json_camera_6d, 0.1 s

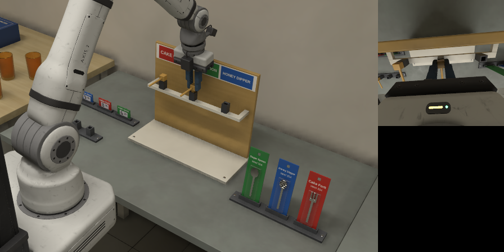R 15 -124 1456, 2 77 64, 83 34 -44, 17. Camera 933, 5 -83 -55
{"arm": {"position": [0.015, -0.124, 1.456], "rotation": [0.553, -0.540, 0.634, 0.833, 0.341, -0.436], "gripper": 0.017}}

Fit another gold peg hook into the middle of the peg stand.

{"arm": {"position": [0.015, -0.118, 1.460], "rotation": [0.553, -0.540, 0.634, 0.833, 0.341, -0.437], "gripper": 0.000}}
